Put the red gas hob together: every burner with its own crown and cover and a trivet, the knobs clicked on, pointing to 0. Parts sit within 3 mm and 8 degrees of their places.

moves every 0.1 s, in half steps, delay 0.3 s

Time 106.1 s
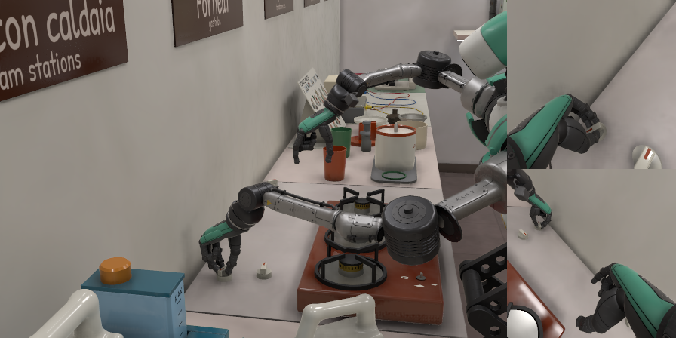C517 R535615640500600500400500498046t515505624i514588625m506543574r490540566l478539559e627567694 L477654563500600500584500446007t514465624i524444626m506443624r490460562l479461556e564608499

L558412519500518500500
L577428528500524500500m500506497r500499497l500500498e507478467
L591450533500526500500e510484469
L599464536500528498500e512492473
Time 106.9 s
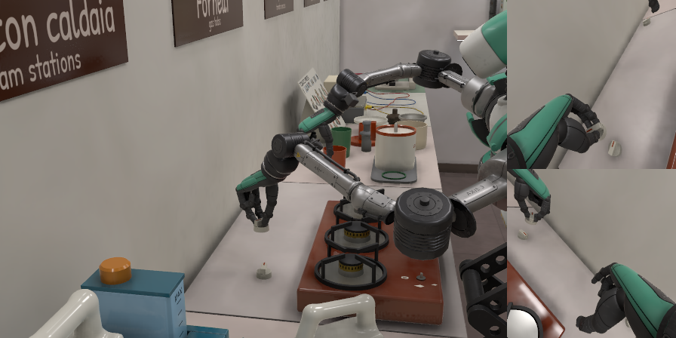C517 R535615640500600500400500498046t515505624i514588625m506543574r490540566l478539559e627567694 L504630574499600500567501425007t514465624i524444626m506443624r490459557l479461552e567602488

L606482540500530500500
L606484542500532498500
L604484542500532498500e493496511
L604484540500532498500
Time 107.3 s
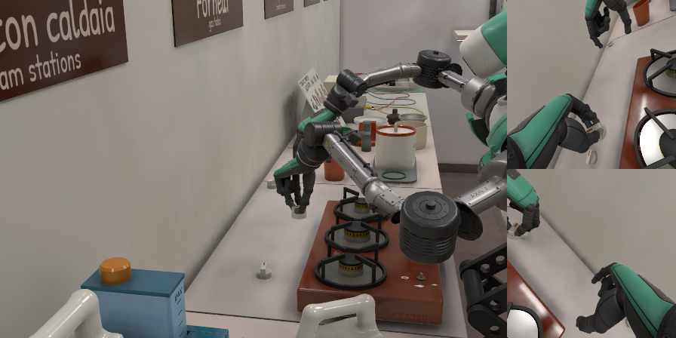C517 R535615640500600500400500498046t515505624i514588625m506543574r490540566l478539559e627567694 L526626583499600500548500412007t514465624i524444626m506443624r490458556l478459551e568602487

L604484540500530500500
L606484540500530500500
L604482540500530498500
L604482540500530498500
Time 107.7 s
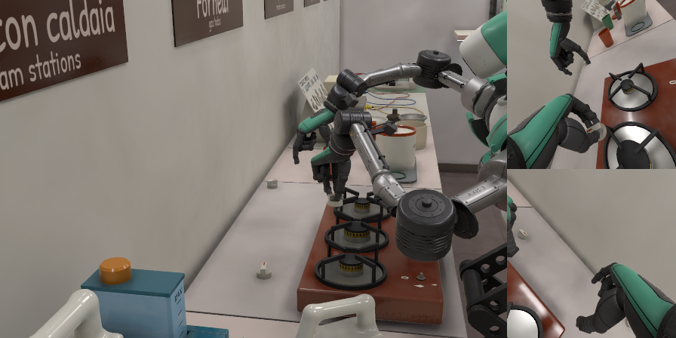C517 R535615640500600500400500498046t515505624i514588625m506543574r490540566l478539559e627567694 L549623592499600500527500404007t514465624i524444626m506443624r490458556l478459551e566602490

L604484540500530500500
L604488540500530500500
L604494540500530498500e483498562
L604506540500530498500e487500563
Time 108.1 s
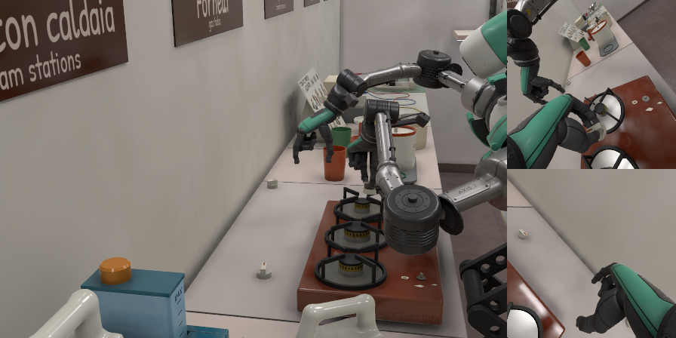C517 R535615640500600500400500498046t515505624i514588625m506543574r490540566l478539559e627567694 L574619602499600500502500400007t514465624i524444626m506443624r490458556l478459551e562603499

L591534535500528500500
L573556528502522500500
L541558517502512498500
L517546507
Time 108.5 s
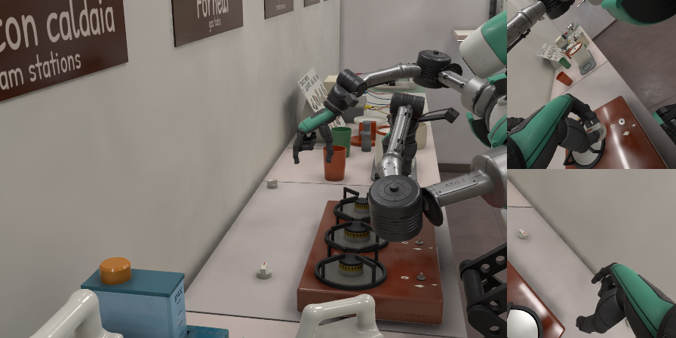C517 R535615640500600500400500498046t515505624i514588625m506543574r490540566l478539559e627567694 L593622609499600499482499402007t514465624i524444626m506443624r490458556l478459551e560603513

L504526500
hold
hold
hold
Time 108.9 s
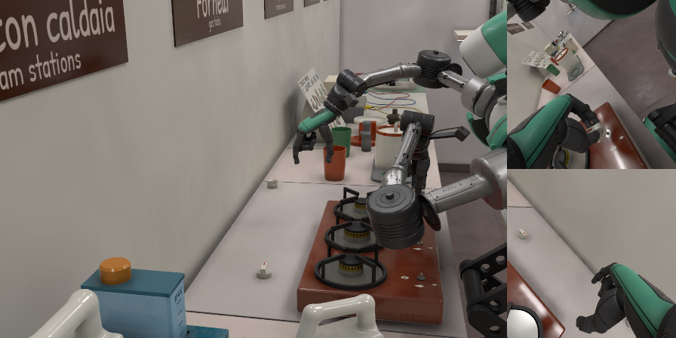C517 R535615640500600500400500498046t515505624i514588625m506543574r490540566l478539559e627567694 L598632611500600500477500403007t514465624i524444626m506443624r490458556l478459551e561609514

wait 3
L500514502500494498500
L502530502502488496500t504484495r500499499l500499500
L502532500
L502526500
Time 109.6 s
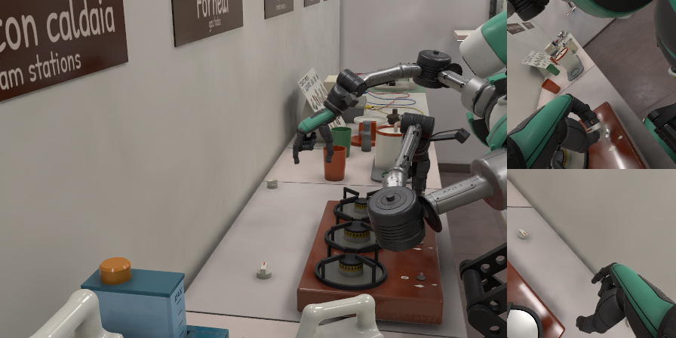C517 R535615640500600500400500498046t515505624i514588625m506543574r490540566l478539559e627567694 L598633612501600500479500402007t514465624i524444626m506443624r490458556l478459551e561610514

L502520500
L500516500
hold
L500502500
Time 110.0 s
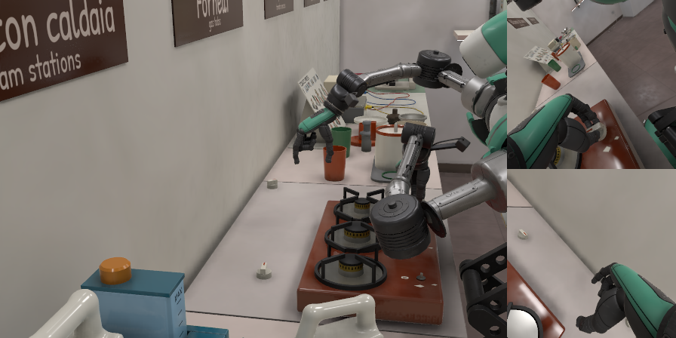C517 R535615640500600500400500498046t515505624i514588625m506543574r490540566l478539559e627567694 L599639612502600501482501402007t515465624i524444626m506443624r490457556l478458551e563613512

hold
hold
hold
hold
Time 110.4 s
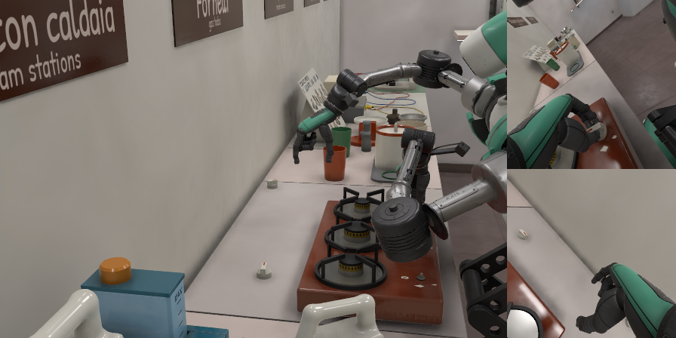C517 R535615640500600500400500498046t515505624i514588625m506543574r490540566l478539559e627567694 L599640612502600501482501402007t515465624i524444626m506443624r490457556l478458551e563614512

hold
Lt502484495
L500500502500504500500
L500504502
L500508500500502500500
L500512500
L500516500
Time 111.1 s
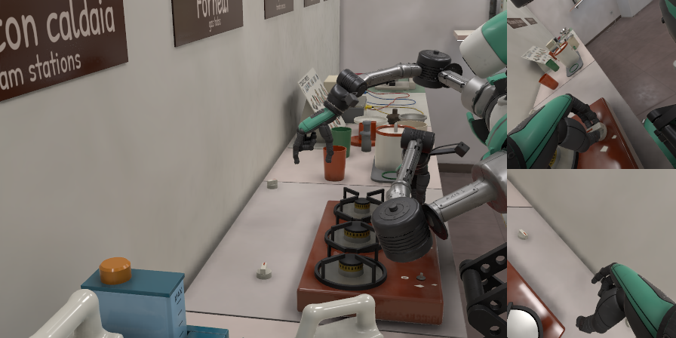C517 R535615640500600500400500498046t515505624i514588625m506543574r490540566l478539559e627567694 L599641612502600501480501402007t515466624i524444626m506443624r490457556l478458551e563614512

L498520502
L498524502
L500528502
L498534502
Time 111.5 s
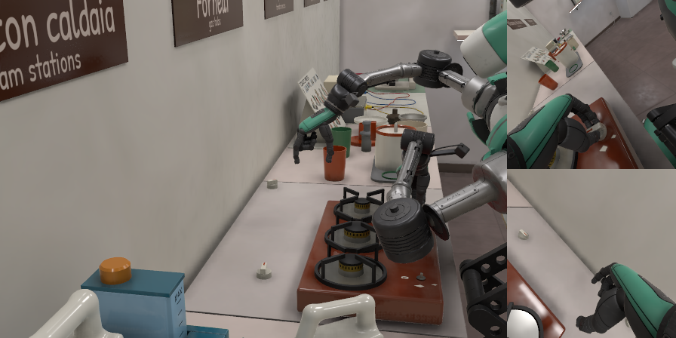C517 R535615640500600500400500498046t515505624i514588625m506543574r490540566l478539559e627567694 L599641611502600501480501402007t515466624i524444626m506443624r490457556l478458551e563614512

L498500502
hold
hold
hold
hold
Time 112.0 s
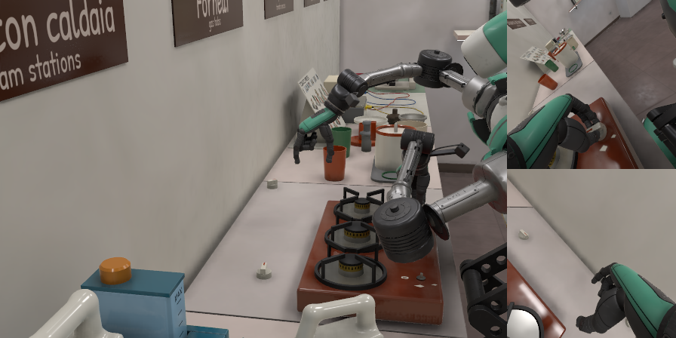C517 R535615640500600500400500498046t515505624i514588625m506543574r490540566l478539559e627567694 L599641612502600500480500402007t515466625i524445626m506443624r490457556l478458551e563614512

hold
L500498502
L500494502
hold
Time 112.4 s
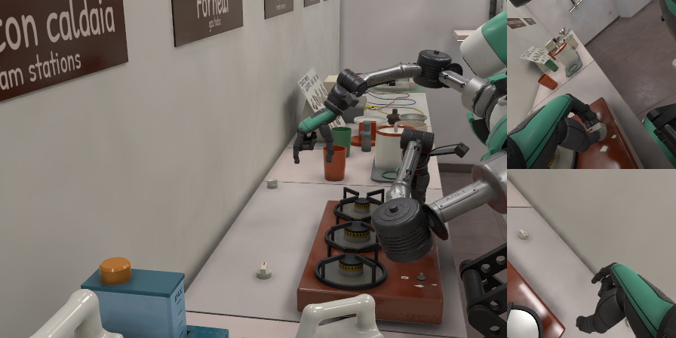C517 R535615640500600500400500498046t515505624i514588625m506543574r490540566l478539559e627567694 L599641612502600500480501402007t515466624i524444626m506443624r490457556l478458551e563614512

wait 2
Rt500498500i501503500m500500504
Rt500493501i504508501m499505523
Rt500487500i506513500m498528544
Rt500486498i506511499m498552544
Rt500490498i506509498m498551528
Rm503538508
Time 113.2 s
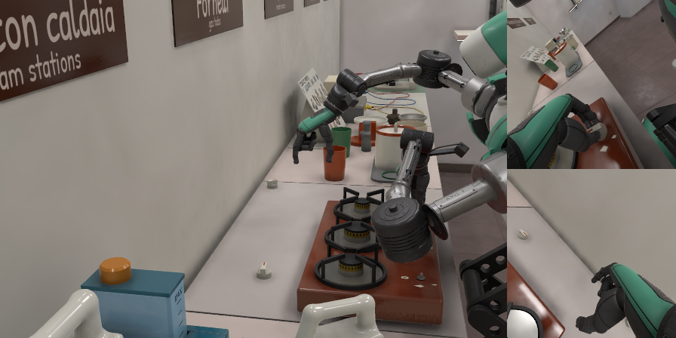C517 R535615640500600500400500498059t515498625i518597626m505548598r490540566l478539559e627567694 L599641612502600500480501402007t515466625i524444626m506443624r490457556l478458551e563614512

Rm502519501
Rm502509499
hold
R500502502t500507502i500497501m501498500 Lt501487496i498506498m500503499
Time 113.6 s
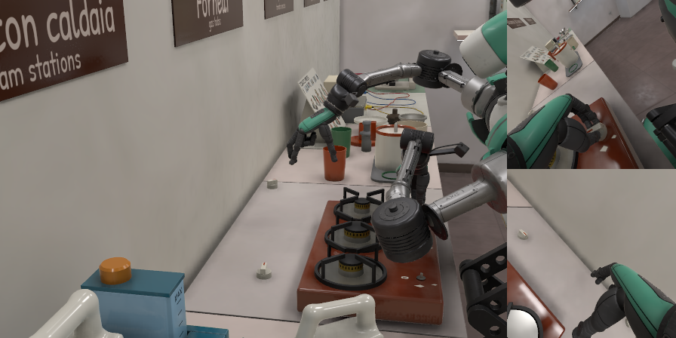C517 R535615640500600500400500498096t515488623i524606624m506603626r490540566l478539559e627567694 L599641612502600500480501402007t515466625i524444626m506443624r490457556l478458551e563614512

R495506516500506500500t500512501i500491501m500492500 Lt500496499i499502500m500501500
R489512537500514500500t500515501i500489501m500488500 L500496502t500501500i500499500m500499500
R481520566500524500500t500511500i500488500m500488500 L500498502t500501500i500499500
R473528586500534500500t500510500i500489500m500488500 L500496500t500502499i500498499m500498499
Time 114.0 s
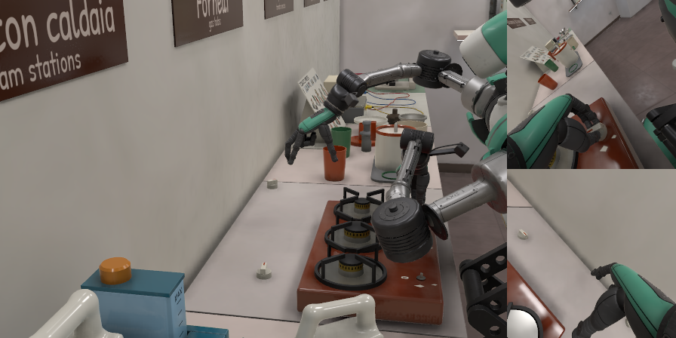C517 R534616642500600500400500499094t515494625i524602625m506603625r490540566l478539559e627567694 L599641612502600500480501402008t515466625i524444626m506443625r490457556l478458551e563614512

R470534597500538500500t500512500i500489500m500488500 L500484500t500502500i500497500m500497500
R468534599500538500500t500513500i500488500m500488500 L498466494t500505500i500493500m500494501r500501502l500501501
R470532601500538500500t500511500i500489500m500488500e494504498 L483456469t500504500i500492500m500495501l500500503
R470532601502538500500t500500499i500499500m500499500 L465456441t500502500m500496501r500501505l500501504
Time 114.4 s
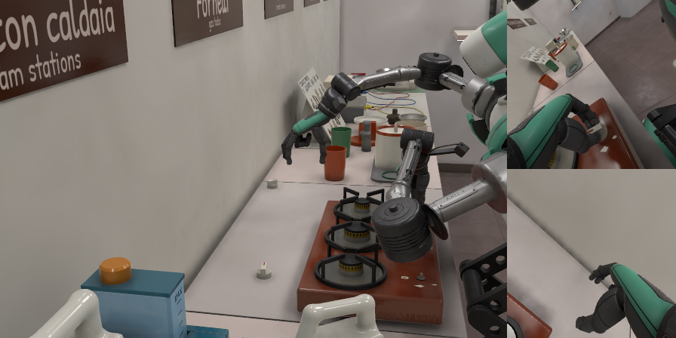C517 R529621658500600499402500522064t515508625i524587626m506588625r490540566l478539559e628570695 L599639612502600501480501402013t515469624i524442626m506441624r490457556l478458551e563613512

R468530597502538502500t500507499i500497500m500496499r500501499l501500499 L452464422i500497500r500501504l501503504
R468532597502538502500t500501500i500496500m500496500r500501500l501500500 L445476414t500499500r500501507l501502505
R468532599502538500500t500503500m500495500 L443482412498502500500l501500503
R470532599502538500500i500499499m500500501r500500501 L443486410m500499500r500501504l500499503
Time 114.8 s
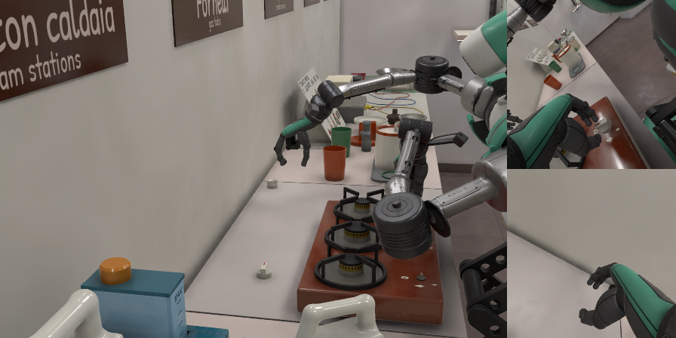C517 R523628678500600499411501545048t515516624i524579626m506580625r490540566l478540559e625572694 L594631603502600501480501402022t515473625i524435626m506436625r490459559l478459554e564608500

R470532601502540502500t501510498i500495499m500496499r500500499l500500499 L443486410r500500502l500500502
R468534599502538502500t500501500i500499500m500498500r500499500l500499501 L442486408498500500500
R470542595502536500500t500504500i500497500m500496499l500499500 L442486408e560460419
R471548585500534500500t499495501i500501500m500500501r500500501l500500501 L443488410
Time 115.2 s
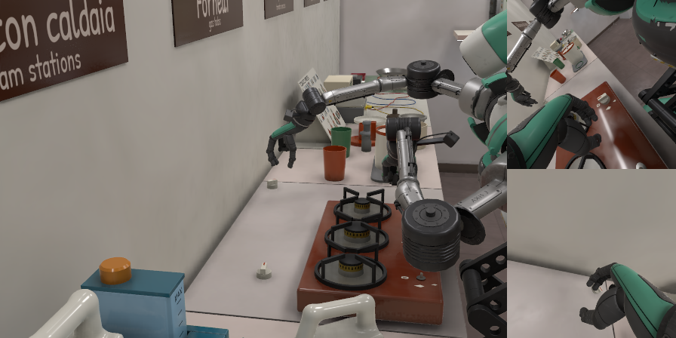C517 R516635699500600500427501569041t515520624i524575625m506576625r490541566l479540559e617575690 L582627584502600501480501402022t515472625i524434626m506435625r490460565l478460558e574604479

R480546556500522502500i500501500m500501500 L443486410
R490540523502510502500 L443486410
R496522504 L445484410
R500508500 L445486410
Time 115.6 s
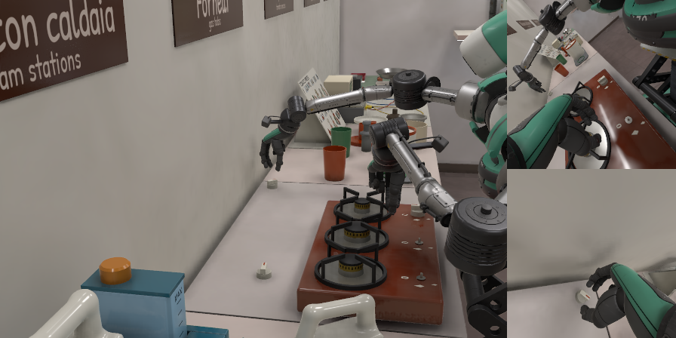C517 R510645719501600499448501586037t515521624i524573625m506573625r490540566l479539560e605583682 L568624562502600501480501402022t515472625i524434626m506435625r490460566l478461560e587596463

L443486410498500502500
L443486412
L443484412
L445486412
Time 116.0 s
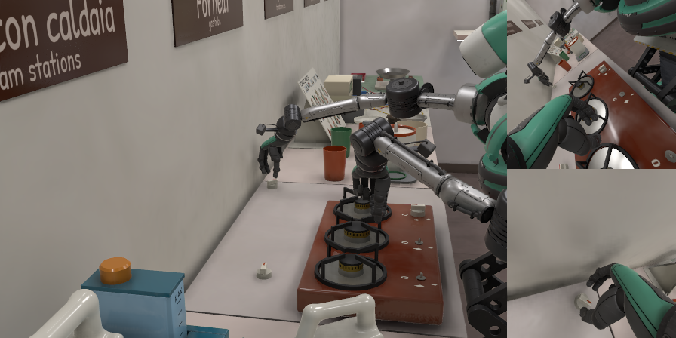C517 R509648720500600500449500586039t515520624i524574625m506574625r490540566l478539560e604585680 L556620543501600501480501402022t515472625i524434626m506435625r490460566l478461560e598589456

L445486412
L445486412
L443486412
L443484412
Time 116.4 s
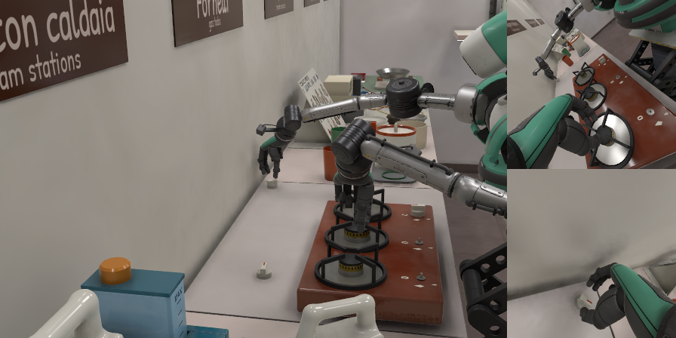C517 R509649720500600500449500586039t515520624i524574625m506574625r490540566l478539560e604585680 L545617526501600501480501402022t515472625i524434626m506435625r490460566l478461560e601586454

L443486412
L443488412e469510517
L445490414
L447494420498500502500
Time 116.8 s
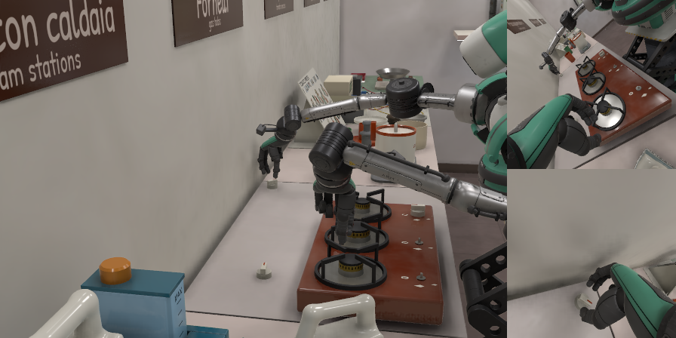C517 R509648720500600500449500586039t515520624i524574625m506574625r490540566l479539560e604585680 L533614506501600501480501402022t515472625i524434626m506435625r490460566l478461560e598588456

L461508443
L477518468
L491514487
hold
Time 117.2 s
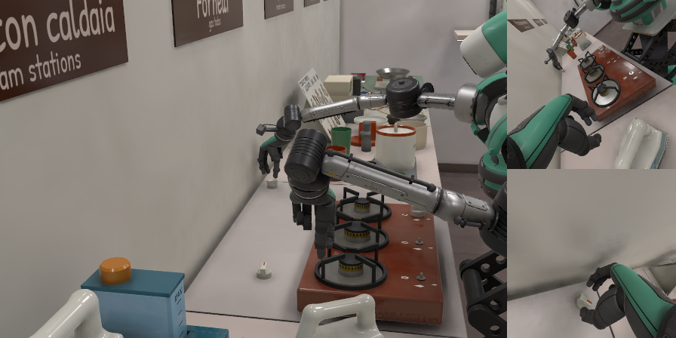C517 R509648720500600500449500586039t515520624i524574625m506574625r490540566l478539560e604585680 L521613487500600501480501402022t515472625i524434626m506435625r490460566l478461560e591590460

L500500502
hold
hold
hold
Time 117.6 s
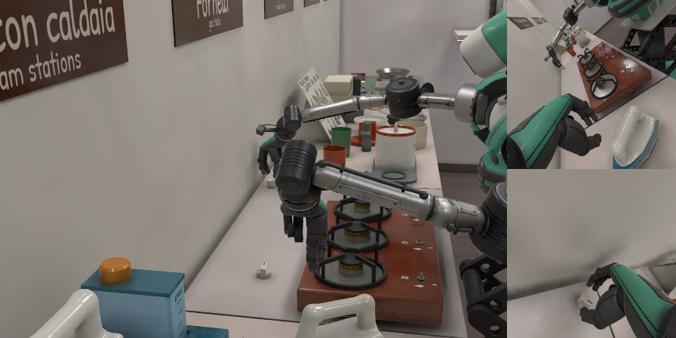C517 R509648720500600500449500586039t515520624i524574625m506574625r490540566l478539560e604585680 L520615485500600500480500402022t515472625i524434626m506435625r490460566l478461560e590590460

hold
R498500500
hold
hold
hold
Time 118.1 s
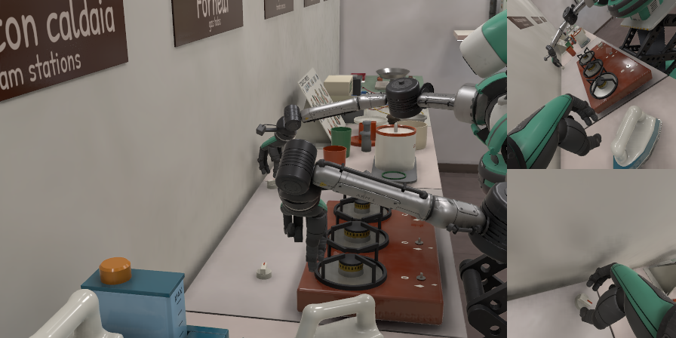C517 R509649720500600500449500586039t515520624i524574625m506574625r490540566l478539560e604585680 L520615486500600500480500402022t515472625i524434626m506435625r490460566l478461560e590590460

R506504500500502500500
R510510501
R510522501500502500500
R510530501500504500500
R508528501
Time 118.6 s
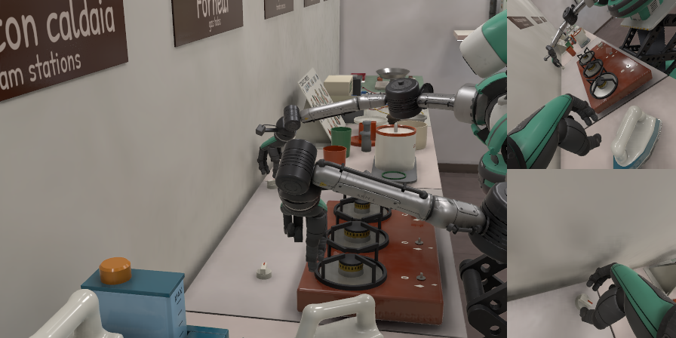C517 R510650720500600500450500587039t515520624i524574625m506574625r490540566l479539560e605585681 L520615486500600500480500402022t515472625i524434626m506435625r490460566l478461560e590590460

R504518502
R500508500
R500502500
hold
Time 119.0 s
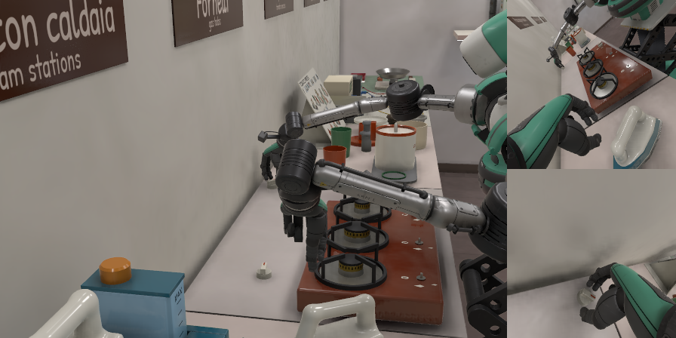C517 R511655720500600500451500587039t515520624i524574625m506574625r490540566l478539560e605587681 L520615486500600500480500402022t515472625i524434626m506435625r490460566l478461560e590590460

hold
Rt500505500i500496500m500496500
hold
Rt500505500i500496500m500496500
Rt500504500i500496500m500496500
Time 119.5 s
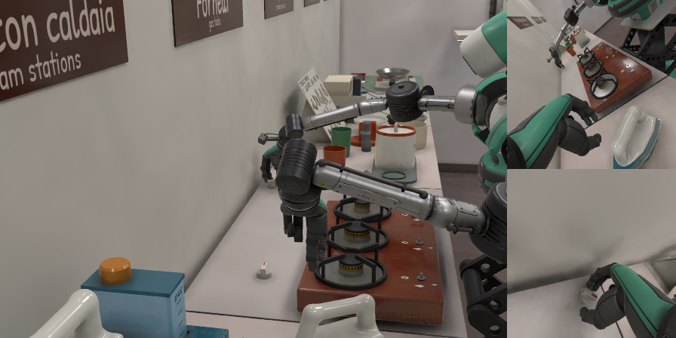C517 R511656720500600500451500587038t515520624i524573625m506573625r490540566l478539560e605587681 L520615486500600500480500402022t515472625i524434626m506435625r490460566l478461560e590590460

Rt500504500i500496500m500496500
Rt500504500i500496500m500496500
Rt500504500i500496500m500496500
Rt500504500i500496500m500496500
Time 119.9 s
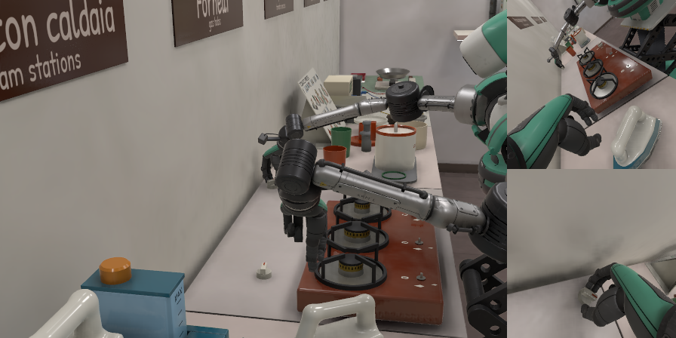C517 R511656720500600500451500587026t515526624i524568625m506568625r490540566l478539560e605587681 L520615486500600500480500402022t515472625i524434626m506435625r490460566l478461560e590590460

Rt500504500i500496500m500496500
Rt500504500i500496500m500496500
Rt500504500i500496500m500496500
Rt500504500i500495500m500496500
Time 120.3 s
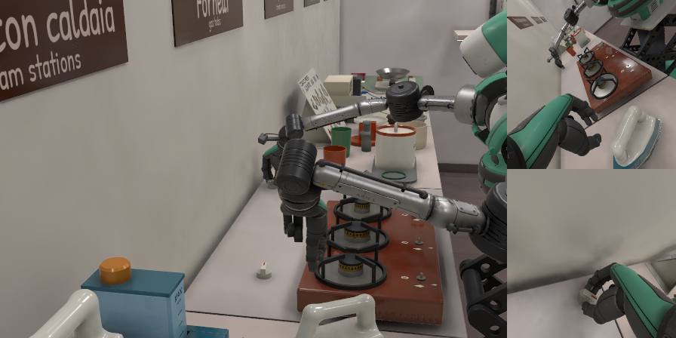C517 R511656720500600500451500587017t515531624i524563625m506563625r490540566l478539560e605587681 L520615486500600500480500402022t515472625i524434626m506435625r490460566l478461560e590590460

Rt500504500i500495500m500495500
Rt500499500i500499500m500498500
Rt500507498i499498499m500498499r500500499l500500499
Rt501514495i499496498m500496497r500500497l500500497
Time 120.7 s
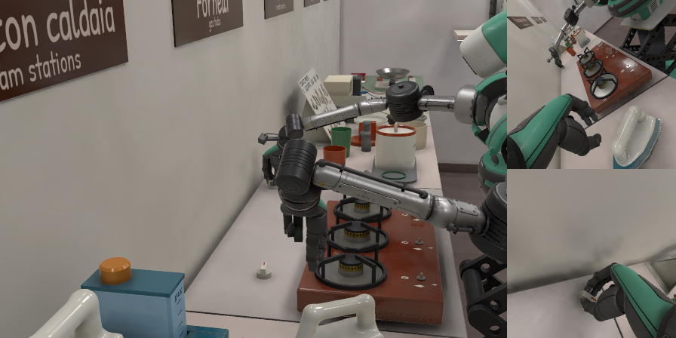C517 R511655720500600500451500587009t515534625i524559626m506559625r490540566l478539560e605587681 L520615486500600500480500402022t515472625i524434626m506435625r490460566l478461560e590590460

Rt502519493i498493497m500494496l501500497
Rt502517494r500500497
R502490496500498500500i498491497m499492497r500500497l501501498
R503474490500496500500i499491497l501501498
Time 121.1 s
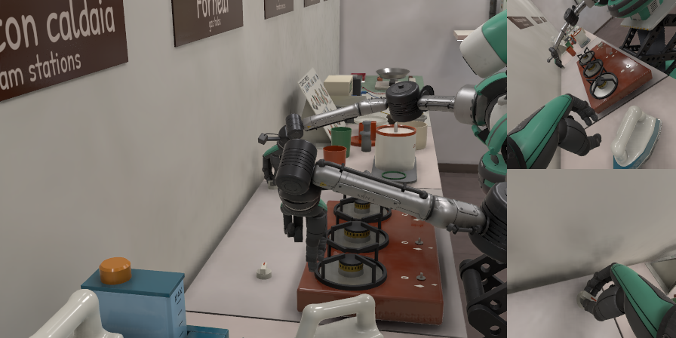C517 R511656720500600500451500587007t515536624i523559625m507559625r490540564l479539557e605587681 L520615486500600500480500402022t515472625i524434626m506435625r490460566l478461560e590590460

R507462467500488500500r500500497l500500498
R515458433500476500500r500500497l500500498
R523462408500466500500
R526468398498462500500r500501497l500501498e549464532
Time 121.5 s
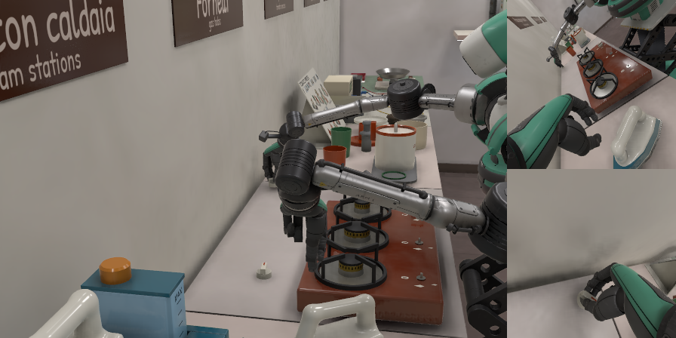C517 R512651717500600500448500585007t515536624i524558625m506558625r490540561l479540555e608584684 L520615486500600500480500402022t515472625i524434626m506435625r490460566l478461560e590590460

R526472396498462500500
R523476394498462498500
R524476396500460498500r500501498l500501498
R524476396500460500500
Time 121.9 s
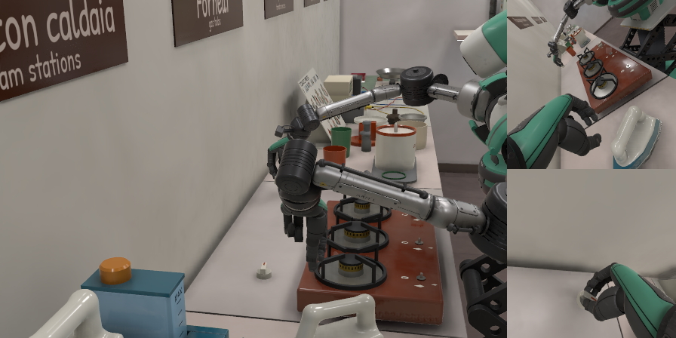C517 R517644696499600500427499569007t515536624i524558625m506558625r490541558l478541553e618577691 L520615486500600500480500402022t515472625i524434626m506435625r490460566l478461560e590590460

R524476396498462500500
R525476394498462498500r499502499
R526476396498460498500
R526476396498460500500
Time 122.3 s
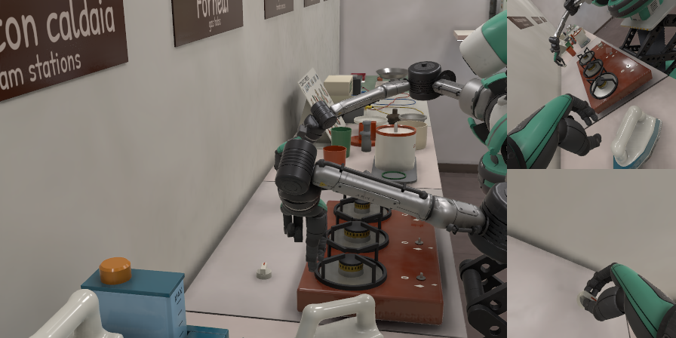C517 R522639674499600501411499545007t515536624i524558625m506558625r490542556l478542551e623575693 L520615486500600500480500402022t515472625i524434626m506435625r490460566l478461560e590590460

R528476395498462500500e498484496
R532476395500462500500e493478493
R532476395500462500500e489482491
R532476395498462498500
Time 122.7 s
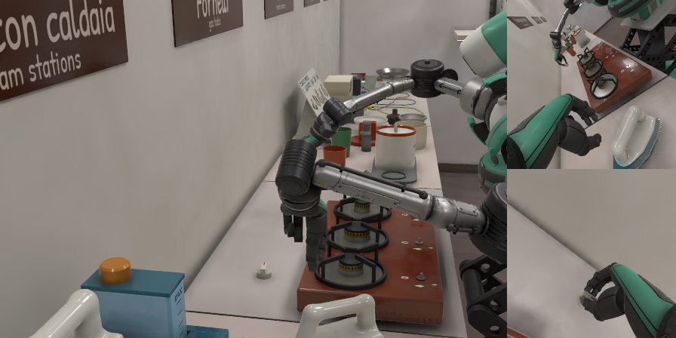C517 R528634651500600500402500518007t515536624i524558625m506558625r490543556l478542551e623572693 L520615486500600500480500402022t515472625i524434626m506435625r490460566l478461560e590590460

R534478397498462498500
R536478399498464500500
R538478399500464500500
R538476399500464500500
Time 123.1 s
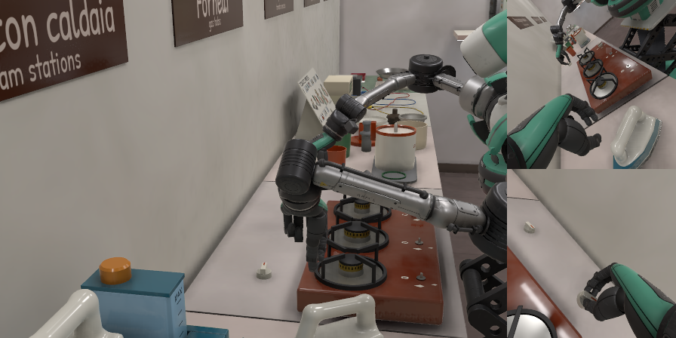C517 R535629629500600500401500489007t515536624i524558625m506558625r490543556l478542551e620569691 L520615486500600500480500402022t515472625i524434626m506435625r490460566l478461560e590590460

R538476399498464500500
R540478398498464498500e466480471
R542478400500466498500e465478465
R542478400500466500500e463482461
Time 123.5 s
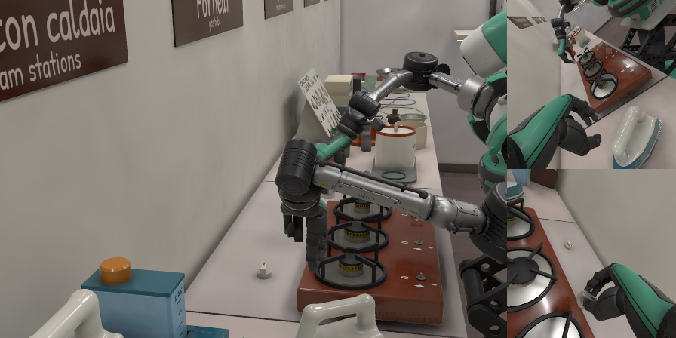C517 R543624607499600500407500463007t515536624i524558625m506558625r490543556l478542551e614566686 L520615486500600500480500402022t515472625i524434626m506435625r490460566l478461560e590590460

R544478400498464500500e462486457
R546480402498466500500e462488455
R546480402498466500500e462488449
R544478402500466500500
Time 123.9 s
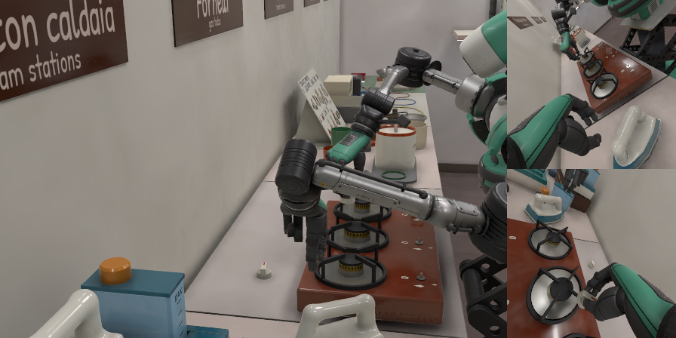C517 R553620585500600500420500440007t515536624i524558625m506558625r490543556l478542551e606562677 L520615486500600500480500402022t515472625i524434626m506435625r490460566l478461560e590590460

R544478402500466500500
R544478402498466500500
R546480402498466500500
R546484402498466500500
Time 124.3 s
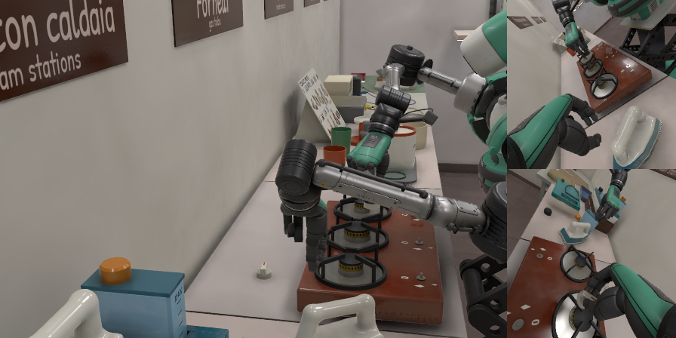C517 R563615564500600501438501421007t515536624i524558625m506558625r490543556l478542551e598559665 L520615486500600500480500402022t515472625i524434626m506435625r490460566l478461560e590590460

R546498402498466500500
R544516404498466500500e471512420
R538542419498472500500t501515495
R527572442500480500500
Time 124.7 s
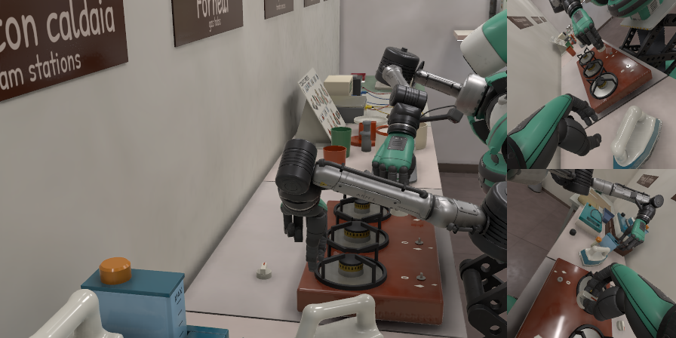C517 R574613539500600500463500407007t515536624i524558625m506558625r490543556l478542551e590560649 L520615486500600500480500402022t515472625i524434626m506435625r490460566l478461560e590590460

R517578464498488500500e479560470
R509564485498494500500e483568491
R502540500e492546501
Re498516502
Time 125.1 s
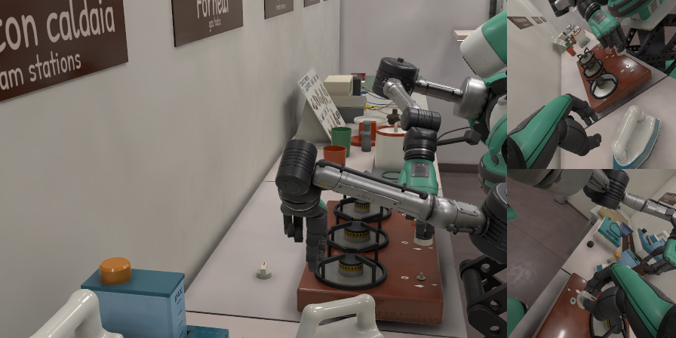C517 R579626528500600500476500403007t515536624i524558625m506558625r490543556l478542551e585568636 L520615485500600500480500402022t515472625i524434626m506435625r490460566l478461560e590590460

R500502502
hold
hold
hold
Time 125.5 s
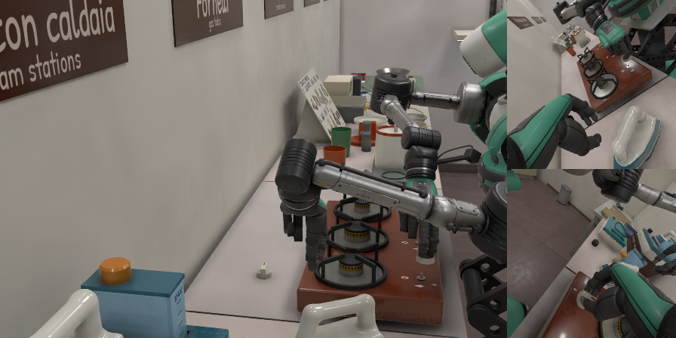C517 R579631528500600500477500403007t515536624i524558625m506558625r490543556l478542551e584574636 L520615486500600500480500402022t515472625i524434626m506435625r490460566l478461560e590590460

hold
hold
R492512497e496526498
R486526495500502500500e494548496
R490530497e496546498
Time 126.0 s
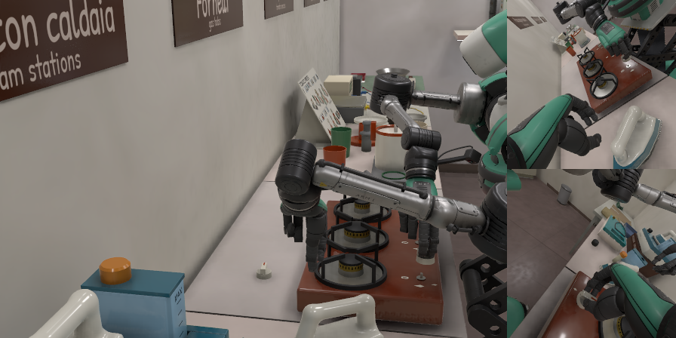C517 R579631528500600500477500403007t515536624i524558625m506558625r490543556l478542551e584574636 L520615486500600500480500402022t515472625i524434626m506435625r490460566l478461560e590590460

R496524500e500532500
R500520500e500528500
R502514500e500524500
R502508500e500516500
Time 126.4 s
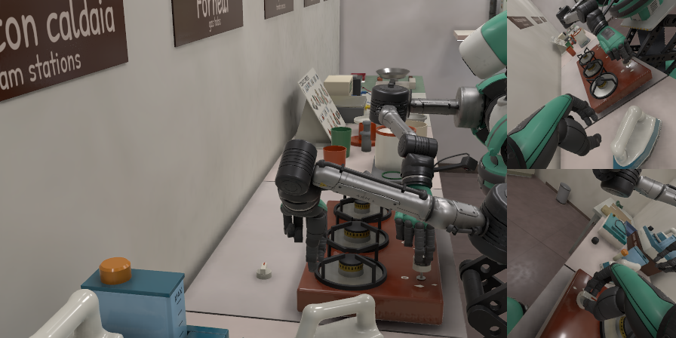C517 R577636527500600500476500403007t515536624i524558625m506558625r490543556l478542551e583583636 L520615486500600500480500402022t515472625i524434626m506435625r490460566l478461560e590590460

hold
hold
hold
hold
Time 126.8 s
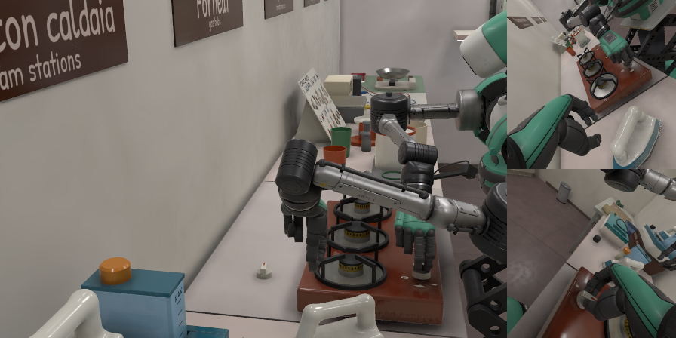C517 R577639527500600500476500403007t515536624i524558625m506558625r490543556l478542551e583586636 L520615486500600500480500402022t515472625i524434626m506435625r490460566l478461560e590590460

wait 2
R500502500
R500506500
R500510500
R500512500
R500514500
R500518500e500520500
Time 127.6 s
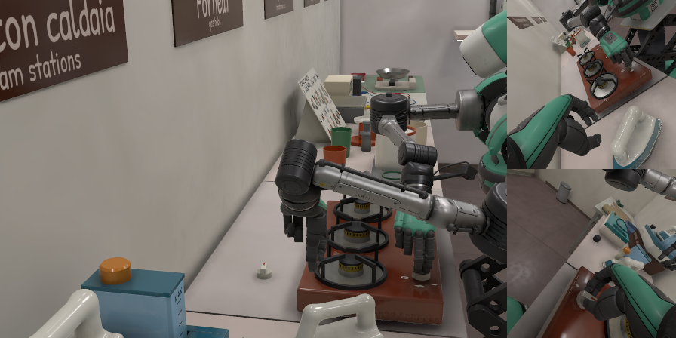C517 R577640527500600500476500403007t515536624i524558625m506558625r490543556l478542551e583586636 L520615486500600500480500402022t515472625i524434626m506435625r490460566l478461560e590590460

R500524500e502530502
R500528502t502517494e502532502
R500532500e502528500
R498536500
